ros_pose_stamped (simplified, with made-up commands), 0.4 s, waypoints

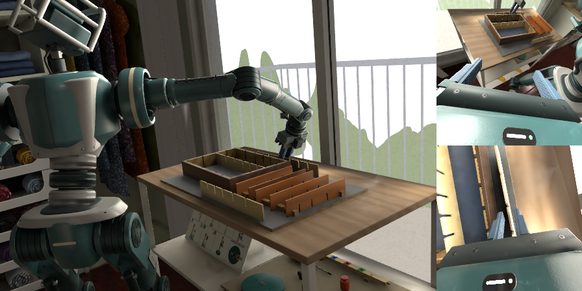R 310 -664 60, 41 29 -87, 58 -82 1, 22. L 363 66 270, -10 -86 -50, -99 8 7, 110. Base. Camera -1193 -496 479, 97 5 -23, 2 -99 -11
right_pose: {position: {x: 0.3102, y: -0.6642, z: 0.0597}, orientation: {x: -0.920, y: -0.294, z: -0.248, w: 0.076}}
right_gripper: {position: 0.0225}
left_pose: {position: {x: 0.3628, y: 0.0661, z: 0.2701}, orientation: {x: 0.600, y: -0.625, z: 0.316, w: 0.386}}
left_gripper: {position: 0.1100}
base: {forward: 0.0000, left: 0.0000, turn_left: 0.000}

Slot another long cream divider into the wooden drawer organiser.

right_pose: {position: {x: 0.3095, y: -0.6644, z: 0.0529}, orientation: {x: -0.920, y: -0.294, z: -0.247, w: 0.076}}
left_pose: {position: {x: 0.3629, y: 0.0660, z: 0.2700}, orientation: {x: 0.600, y: -0.625, z: 0.316, w: 0.387}}
base: {forward: 0.0000, left: 0.0001, turn_left: 0.000}
